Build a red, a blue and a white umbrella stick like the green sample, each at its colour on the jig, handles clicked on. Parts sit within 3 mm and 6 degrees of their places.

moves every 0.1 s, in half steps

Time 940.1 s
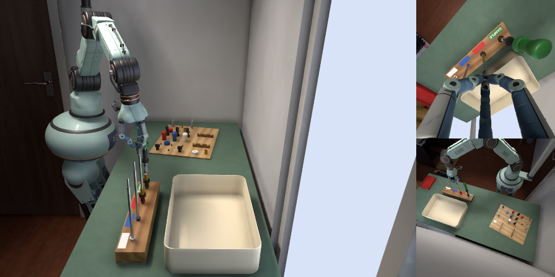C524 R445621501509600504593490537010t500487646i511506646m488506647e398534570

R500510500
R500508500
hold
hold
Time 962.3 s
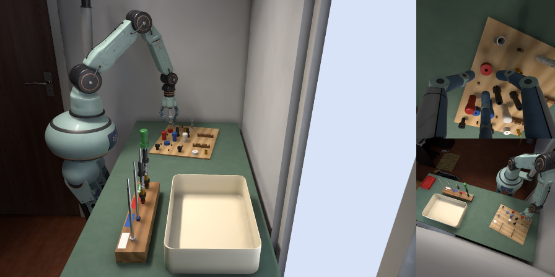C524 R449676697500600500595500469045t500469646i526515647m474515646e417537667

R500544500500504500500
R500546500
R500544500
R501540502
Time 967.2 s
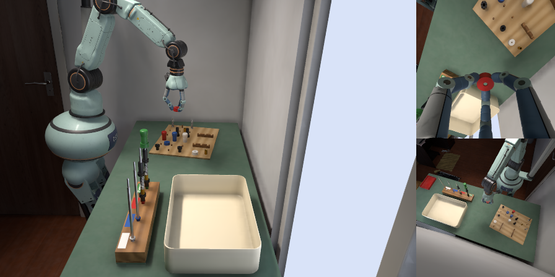C524 R470620593500600501599500511026t500479646i518510646m481511646e398514617

R505478395498488501500
R502480392497486499500i489495495m510493495
R497480391497486499500
R493482391498486501500
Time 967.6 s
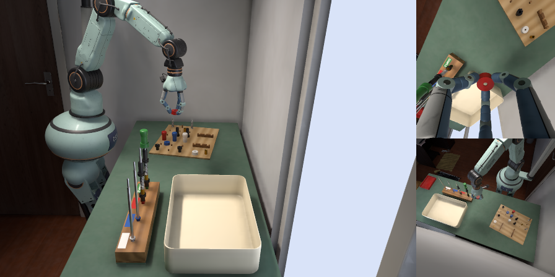C524 R470615572500600501598500520026t500479646i518510646m481511646e400516608

R491486392498486501500
R486490391498488501500
R483494393498490501500
R476498393498490501500
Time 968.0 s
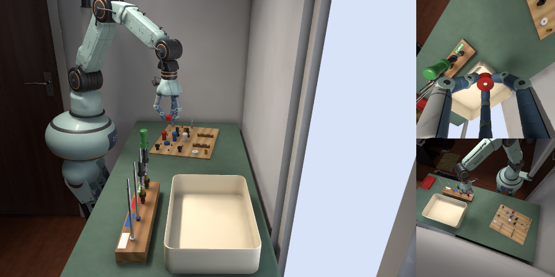C524 R468613548500600501596500529027t500479646i517510646m481511646e403521598

R473502396498492501500
R469506396499494498500
R465510398499494498500
R461514397498496501500
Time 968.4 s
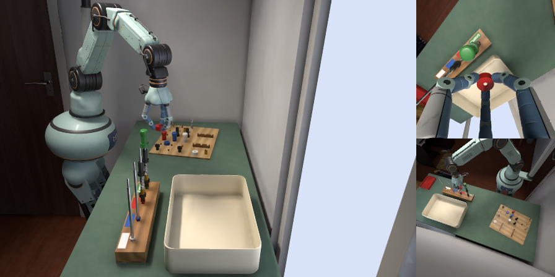C524 R460614522500600501594499535027t500479646i517510646m481511646e404527585

R460516400498498501500
R461516410498498501500
R464516422498498501500
R472514440
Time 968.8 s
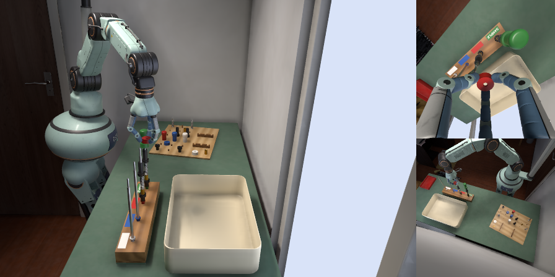C524 R452618503500600501593500536027t500479646i517510646m481511646e403535573

R481510458
R492504480
R498500494
hold
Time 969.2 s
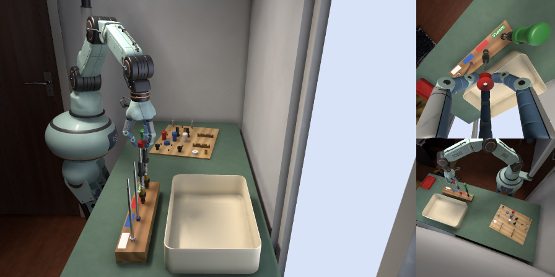C524 R450619499500600500593500536027t500479646i517510646m481511646e403538569

hold
R495504504499498498500
R490506508500498496500
R486508512502500495500
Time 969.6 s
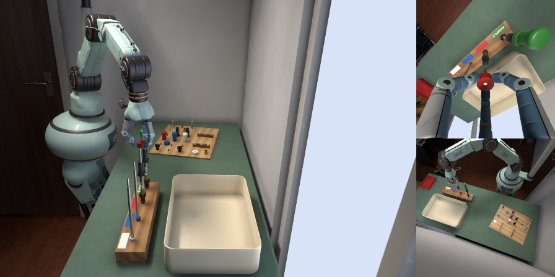C524 R449620500502600501593498537027t500479646i517510646m481511646e402536570

R484510515505500496500
R490518508503500497500
R497526503
R500526500
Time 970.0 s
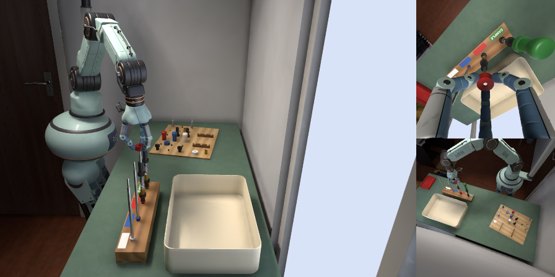C524 R447624502504600502593496537027t500479646i517510646m481511646e400535571

R500522500
R500522500
R500524500
R500528500i490494495m511494495
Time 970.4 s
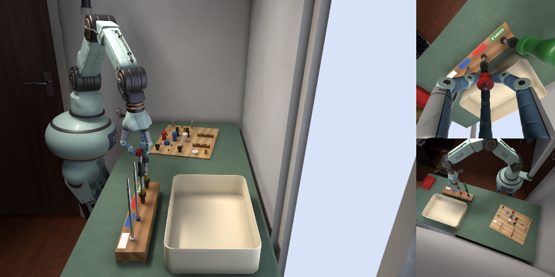C524 R447628502504600502593496537027t500479646i517510646m481511646e401536570

R500526500
R500516500
hold
hold
hold
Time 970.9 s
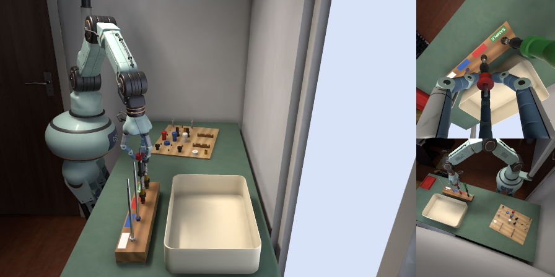C524 R447632502504600502593496537027t500479646i518510646m481511646e401538569

Rt500504499i495497498m506497498
Rt500499500i499500500m501500500
Rt500498500i502501500m498501500
Rt500496500i503502500m496502500
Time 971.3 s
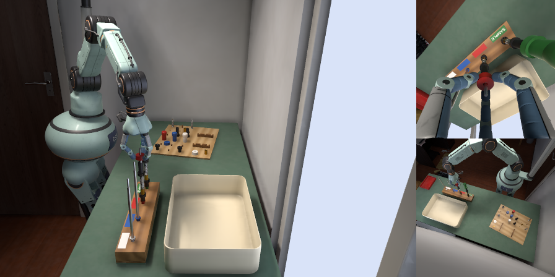C524 R447632502504600502593496537030t500477646i519511647m480512647e401538569

Rt500494500i506504500m495503500
hold
hold
hold
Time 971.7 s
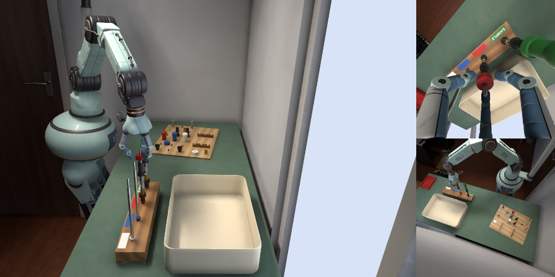C524 R447632502504600502593496537041t500471646i525514647m475515647e401538569

R500490500
R500474500
R498454505
R496436512
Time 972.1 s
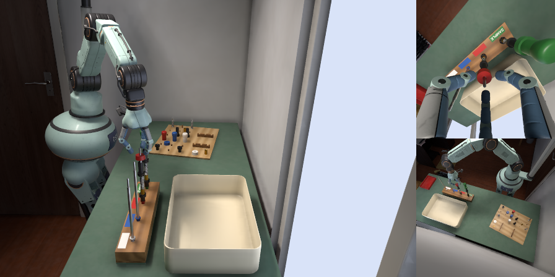C524 R447625503504600502593496537042t500471646i525515647m475515647e400536570

R499428535499502503500
R504436568498502505500
R506450590498504505500
R506464599497504503500
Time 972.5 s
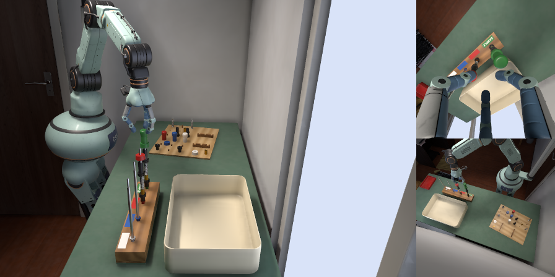C524 R447613515501600500594499535042t500471646i525515647m475515647e397525583

R504484602499502503500
R504502606501502502500
R503514604
R503520604503502501500
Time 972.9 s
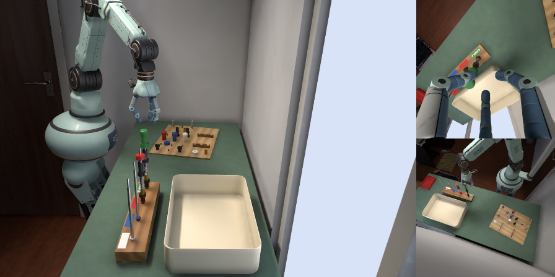C524 R448613541500600499594500533042t500471646i525515647m475515647e393516598

R503524604503504501500
R503524602
R501524605502502499500
R501524605502502499500
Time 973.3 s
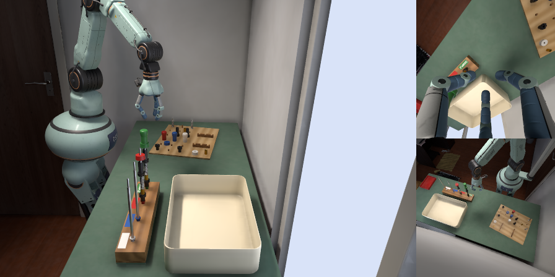C524 R448618565500600499595500531042t500471646i525515647m475515647e389512609

R501526605502502499500
R503530602502502499500
R500534601502502499500
R499538600502504499500
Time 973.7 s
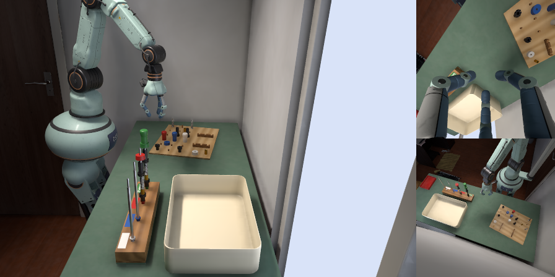C524 R448625587500600499596500529042t500471646i525515647m475515647e386509617

R499542600
R500544597503502501500
R500546595503502501500
R499550593502502499500
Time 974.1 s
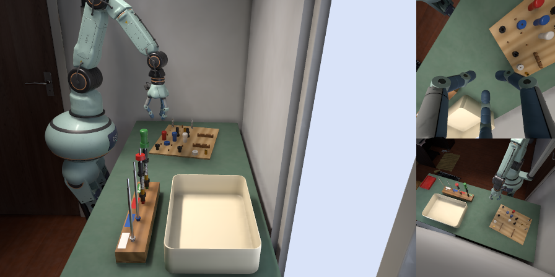C524 R447635609499600499596501527042t500471646i525515647m475515647e388510621

R499552593502502499500
R497554594502502499500
R497556594502502499500
R498556591
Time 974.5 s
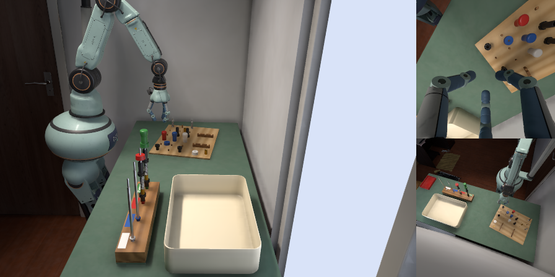C524 R446647629499600498597501526042t500471646i525515647m475515647e396512627

R495558590502502499500
R496560592
R498560591504502499500
R497560590
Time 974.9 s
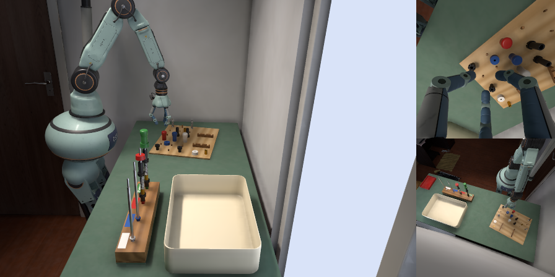C524 R445659647500600499597501524042t500471646i525515647m475515647e407519636

R495558584
R495554579
R498544565
R499532546
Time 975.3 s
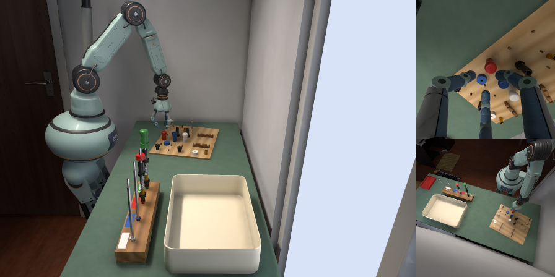C524 R444671665500600499597500524042t500471646i525515647m475515647e415527648

R500520528
R500508511
hold
hold
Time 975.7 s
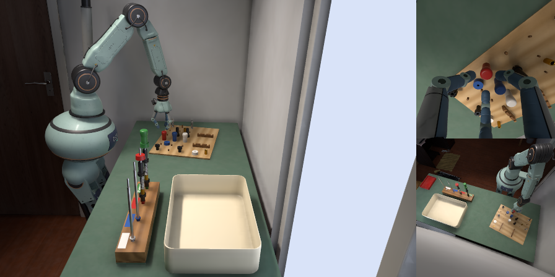C524 R444672667500600500597500524042t500471646i525515647m475515647e417529651

R500516500
R503534501
R503546501
R500550500
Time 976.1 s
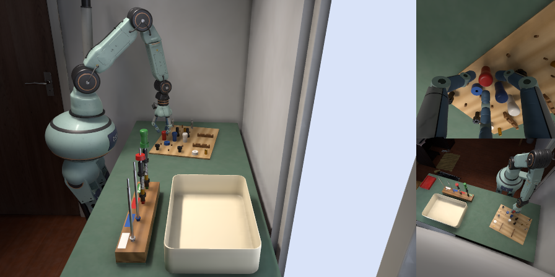C524 R444680667500600500597500524042t500471646i525515647m475515647e421533653

R500546500
R500538500
R500522500502500499500
hold
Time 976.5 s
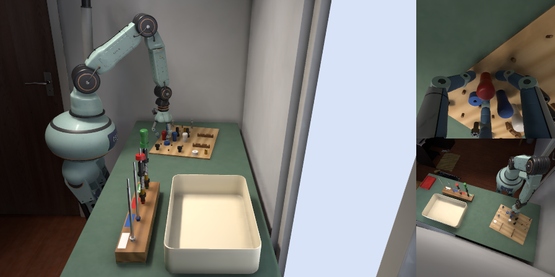C524 R444687667500600500597500524042t500471646i525515647m475515647e427540656

hold
hold
Rt500505500i496497500m505497500
hold
Ri496497500
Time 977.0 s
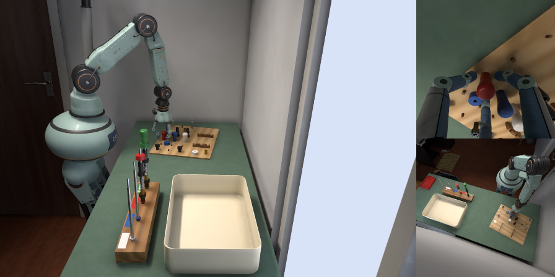C524 R444687667500600500597500524038t500473646i523514647m477514647e427540655

Rt500505500i495498500m505497500
Ri495498500m505497500
Rt500505500i495498500m505497500
Rt500505500i495497500m505497500
